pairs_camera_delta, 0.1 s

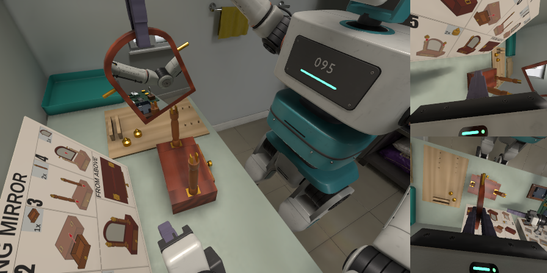R -131 -201 388, -1 78 63, 51 54 -67, 14. L -80 191 384, -44 -5 90, -28 -94 -19, 0. Base. Camera 1367, 6 -71 -70

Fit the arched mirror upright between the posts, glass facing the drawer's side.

R: position x=+45 y=+9 z=+1 rotation rx=-4.5 ry=-15.5 rz=-16.1 grip=-14 | L: position x=+0 y=+0 z=+0 rotation rx=-0.1 ry=+0.0 rz=-0.1 | base forward=+0 left=+0 turn_left=+0.0
